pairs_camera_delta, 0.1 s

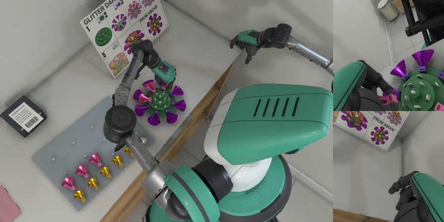R 292 -230 1151, -7 44 89, -59 -74 33, 52, tips 15 1 125, 15 92 126, 6 43 74, -10 40 66, -22 39 59. L -9 -104 1216, -5 38 92, -91 -39 11, 2, tips 15 -35 124, 16 -59 125, 7 -45 63, -10 -43 56, -22 -42 51. Camera 1938, 8 -44 -89

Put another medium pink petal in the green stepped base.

R: position x=-1 y=+0 z=+0 thumb thumb_x=+1 thumb_y=+0 thumb_z=-1 index index_x=+0 index_y=+0 index_z=+0 middle middle_x=+0 middle_y=+0 middle_z=+0 ring ring_x=+0 ring_y=+0 ring_z=+1 little little_x=+0 little_y=+0 little_z=+0 | L: position x=+0 y=+3 z=+16 rotation rx=+0.5 ry=+0.1 rz=+0.7 grip=-2 thumb thumb_x=+1 thumb_y=-10 thumb_z=-4 index index_x=+1 index_y=+11 index_z=-4 middle middle_x=+0 middle_y=+0 middle_z=+0 ring ring_x=+0 ring_y=+1 ring_z=+0 little little_x=+1 little_y=+0 little_z=+0
